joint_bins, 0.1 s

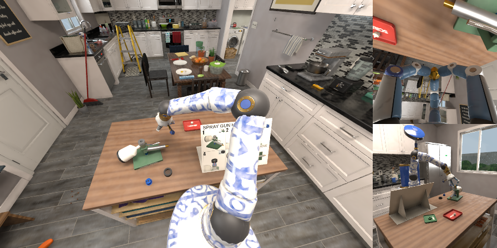R joints 31 38 69 109 -70 40 -11, 586 186 197, 51 16 -85, 4 98 21, 16, tips 0 -18 132, 14 7 132, -13 6 131. Torso joints 578. Base. Head -10 45. Camera 20 137 745, 70 -12 -71, -17 -98 0

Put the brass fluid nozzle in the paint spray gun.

119 135 134 118 136 148 92 2 128 128 128 128 128 128 128 128 128 128 128 128 128 128 128
